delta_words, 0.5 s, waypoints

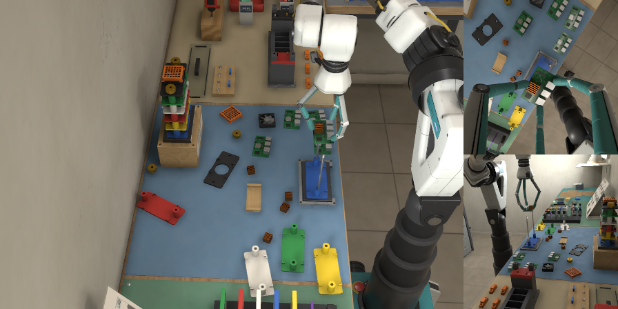R 214 1053 996, 0 100 0, 100 0 -6, 58, tips 0 -33 198, 32 16 199, -33 17 199. Base. Camera 1283, -2 76 65, 100 2 0

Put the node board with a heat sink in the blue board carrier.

R right 1 down 98 near 2 tipaway 0 close 15t500502499i489498498m512498498
